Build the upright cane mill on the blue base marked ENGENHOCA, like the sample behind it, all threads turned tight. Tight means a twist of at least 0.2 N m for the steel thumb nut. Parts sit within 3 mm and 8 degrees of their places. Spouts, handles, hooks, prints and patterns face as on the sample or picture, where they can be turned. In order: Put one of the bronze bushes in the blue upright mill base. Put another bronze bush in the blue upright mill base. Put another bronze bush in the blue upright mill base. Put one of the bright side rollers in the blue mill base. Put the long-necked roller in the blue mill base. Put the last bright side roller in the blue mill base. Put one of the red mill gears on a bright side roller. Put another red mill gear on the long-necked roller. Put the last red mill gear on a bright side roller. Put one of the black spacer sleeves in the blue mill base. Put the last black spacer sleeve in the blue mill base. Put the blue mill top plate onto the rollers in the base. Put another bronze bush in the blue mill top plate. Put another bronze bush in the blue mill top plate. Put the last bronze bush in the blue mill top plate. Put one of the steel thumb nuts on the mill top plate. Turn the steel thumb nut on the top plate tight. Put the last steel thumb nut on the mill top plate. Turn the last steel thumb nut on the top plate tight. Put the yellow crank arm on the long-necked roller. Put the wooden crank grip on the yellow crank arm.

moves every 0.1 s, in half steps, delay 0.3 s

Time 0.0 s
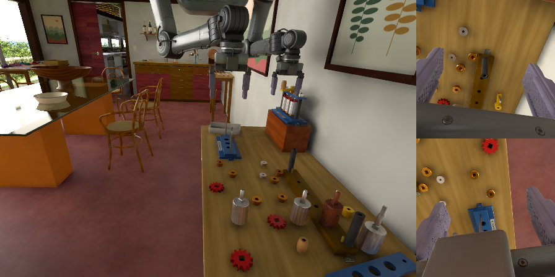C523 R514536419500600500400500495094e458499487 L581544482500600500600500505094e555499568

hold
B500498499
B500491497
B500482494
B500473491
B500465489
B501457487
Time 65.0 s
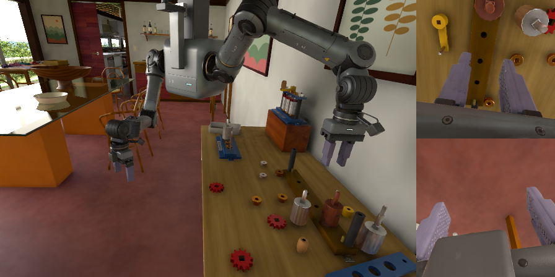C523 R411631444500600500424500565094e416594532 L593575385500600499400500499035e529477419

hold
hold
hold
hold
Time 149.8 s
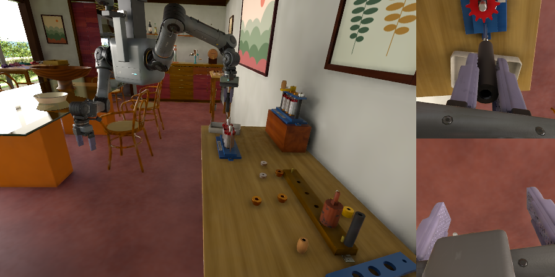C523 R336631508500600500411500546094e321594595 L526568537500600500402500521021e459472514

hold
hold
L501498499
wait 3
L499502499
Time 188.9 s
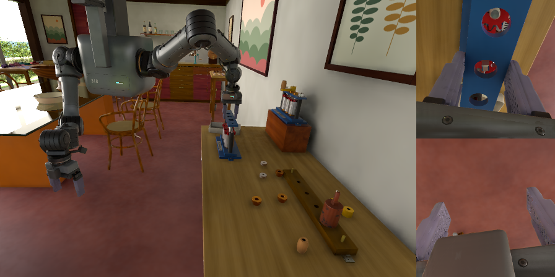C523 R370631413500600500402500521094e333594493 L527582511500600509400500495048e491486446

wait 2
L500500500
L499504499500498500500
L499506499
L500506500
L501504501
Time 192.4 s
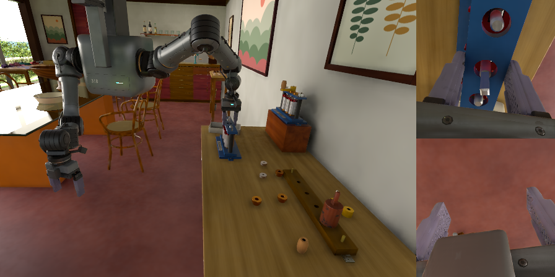C523 R370631413500600500402500521094e333594493 L527591511500600509400500495048e494489447

hold
hold
hold
hold
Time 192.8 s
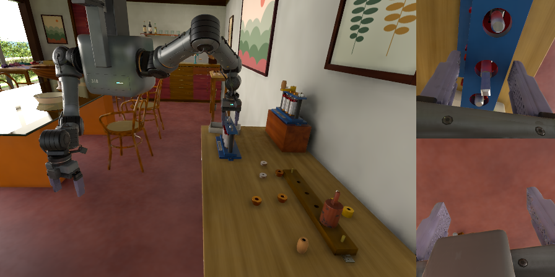C523 R370631413500600500402500521094e333594493 L527591511500600509400500495057e494489447

hold
L500476494
L501454484
L507456452
L513468419497500500495
L515480402
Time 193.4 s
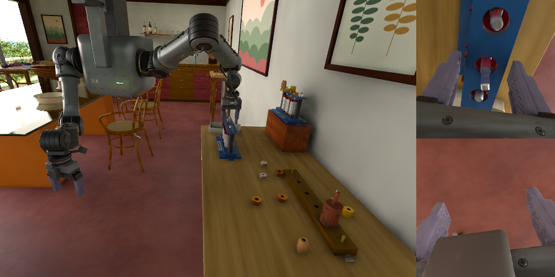C523 R370631414500600500402500521094e333594493 L527587510500600509400500495057e493488446

L515490399
L516500398497500500500
L516508398
L517518400497500500500e474496490
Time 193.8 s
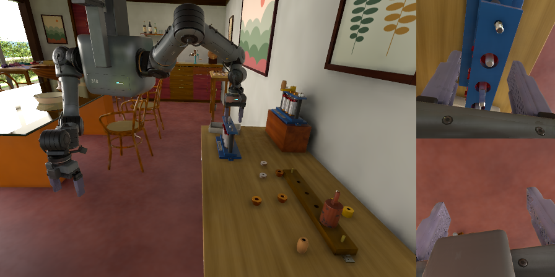C523 R370631413500600500402500521094e333594493 L530581492500600508400500495057e482483440

L515526402497500500500e484498493
L515528402496502499500
L515528402
L515530402497500500500
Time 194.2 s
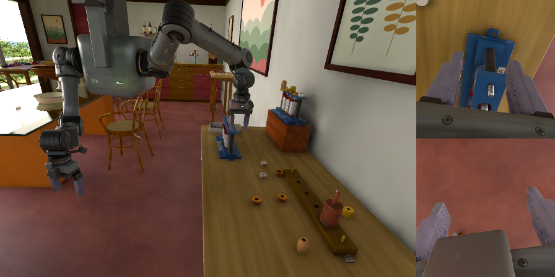C523 R370631413500600500402500521094e333594493 L533584469499600506400500494052e473482436

L515530402
L515530402496500499500
L517530403
L517530403
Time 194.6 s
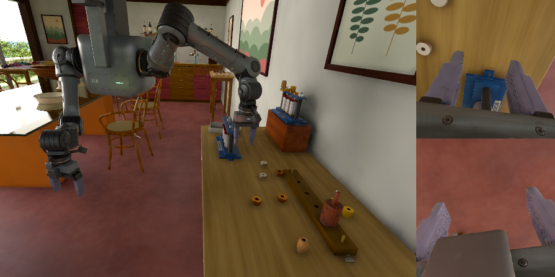C523 R370631413500600500402500521094e333594493 L537590447499600504400500495052e472484435

L515530402497500500500
L515530402496500499500
L515530405496500499500e533530506
L515536408
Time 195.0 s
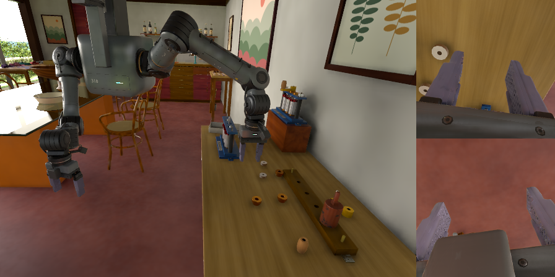C523 R370631413500600500402500521094e333594493 L540597425500600503400500495052e475489434

L514542417497500500500
L508546447
L504544479
L501528496
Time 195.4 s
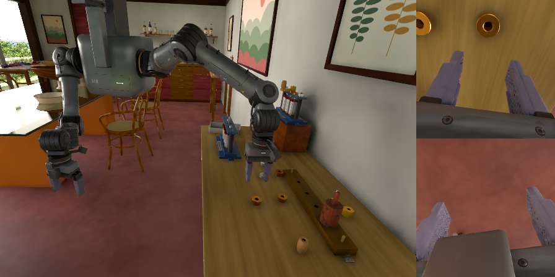C523 R370631413500600500402500521094e333594493 L544605404500600501400500495052e482497435

hold
L501500499
hold
L500504500
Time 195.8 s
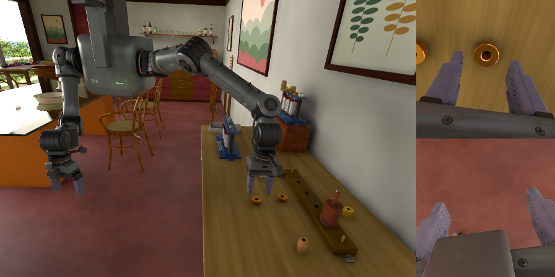C523 R370631414500600500402500521094e333594493 L545612399500600501400500495052e487506435

L500520503
L501534501
L500538500
L500532500
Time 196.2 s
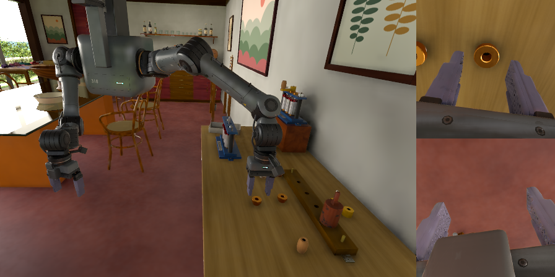C523 R370631413500600500402500521094e333594493 L545613399500600500400500495052e487506435

L500518500
hold
hold
hold
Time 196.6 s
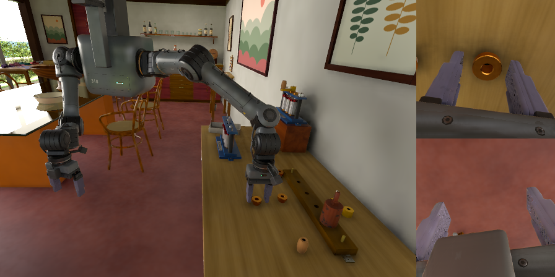C523 R370631413500600500402500521094e333594493 L545621399500600501400500495052e488512435

hold
hold
L497500500
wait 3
L500500500500500500469
